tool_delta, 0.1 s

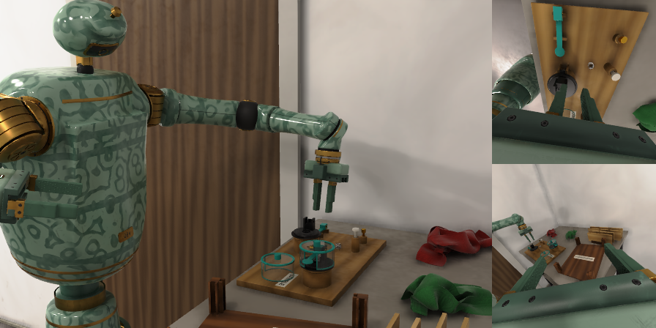R -280 225 830, 95 20 23, 23 4 -97, 110. L 196 414 1396, -11 98 -14, 78 0 -62, 27. Base. Camera 544, 0 20 98, 100 2 0

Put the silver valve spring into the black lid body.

R500500500 L515524531501513514500 B500500500
